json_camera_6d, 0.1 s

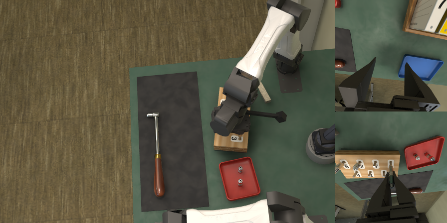R 213 55 1574, -9 46 88, 9 89 -45, 12. L 80 368 1432, 8 45 89, 3 89 -45, 75. Camera 1553, -9 -44 -89
{"right": {"position": [0.213, 0.055, 1.574], "rotation": [0.992, -0.044, 0.119, 0.093, 0.888, -0.450], "gripper": 0.012}, "left": {"position": [0.080, 0.368, 1.432], "rotation": [0.997, -0.060, -0.056, 0.028, 0.891, -0.452], "gripper": 0.075}}

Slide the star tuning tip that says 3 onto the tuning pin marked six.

{"right": {"position": [0.202, 0.043, 1.568], "rotation": [0.993, -0.033, 0.113, 0.081, 0.888, -0.452], "gripper": 0.002}, "left": {"position": [0.080, 0.368, 1.432], "rotation": [0.997, -0.060, -0.056, 0.028, 0.891, -0.452], "gripper": 0.075}}
